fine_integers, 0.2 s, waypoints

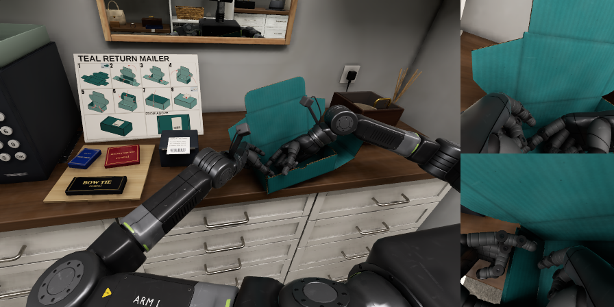R 466 90 59, -49 71 -50, 79 13 -60, 67, tips 15 -8 124, 20 105 124, 7 44 75, -10 41 66, -22 39 59. L 488 109 81, 1 -89 -46, -100 -3 4, 49, tips 1 -2 123, 12 -90 125, 6 -43 74, -10 -40 66, -22 -39 60. Base. Camera -15 355 485, 79 -21 -58, -22 -97 6
46560,9005,5924,-15895,-13619,-1260,6687,1512,-764,12436,2019,10484,12420,660,4361,7459,-1019,4053,6554,-2160,3931,5924,48836,10910,8052,15848,-15015,9287,4945,68,-222,12324,1186,-8994,12544,636,-4342,7393,-962,-3973,6581,-2152,-3941,5959,0,0,0

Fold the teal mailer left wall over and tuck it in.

46485,6711,7624,-15900,-14790,-1937,6084,1511,-573,12484,1550,9770,12579,660,4361,7359,-1025,4063,6558,-2111,3945,5965,48587,10970,9805,16186,-15480,8790,4834,-843,-406,12115,1444,-9200,12545,636,-4343,7404,-1038,-3973,6549,-2137,-3941,5971,-6,-22,-7
